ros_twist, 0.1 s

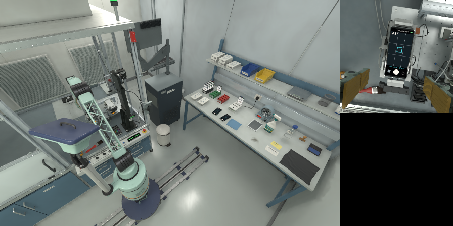R 946 44 336, -2 0 -100, 1 -100 0, 117. Base. Camera -646 49 1450, 56 -44 -70, -62 -78 0

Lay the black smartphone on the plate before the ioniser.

twist: {linear: {x: 0.079, y: 0.016, z: -0.005}, angular: {x: 0.00, y: 0.00, z: 0.00}}
gripper: {position: 0.117}
cmd_vel: {linear: {x: 0.000, y: 0.000}, angular: {z: 0.00}}
